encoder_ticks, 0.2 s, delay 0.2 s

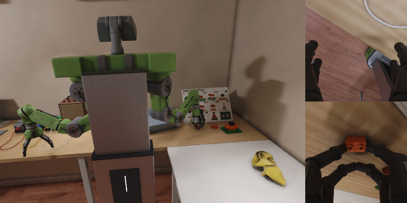R joints 42 7 39 65 103 148 124, 369 -549 22, -22 -16 -96, 60 -80 0, 24, tips 19 -20 146, 18 20 146, -18 5 140, -18 -5 140. L joints 79 -25 78 61 62 -151 104, 155 567 64, 0 0 -100, 51 -86 0, 126, tips 18 74 147, 18 -74 147, -18 -74 147, -18 74 147. Torso joints 665. Base. Camera -812 -100 673, 94 -6 -33, -8 -100 -4
2526,2123,2490,2788,3216,3734,3461,24,19,-20,146,18,20,146,-18,5,140,-18,-5,140,2942,1761,2933,2745,2756,333,3237,126,18,74,147,18,-74,147,-18,-74,147,-18,74,147,665,0,0,2048

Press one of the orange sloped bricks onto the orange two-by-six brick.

2535,2113,2551,2768,3179,3778,3393,10,19,15,127,18,-27,116,-18,-23,121,-18,23,121,2942,1760,2933,2746,2757,333,3236,126,18,74,147,18,-74,147,-18,-74,147,-18,74,147,665,0,0,2048
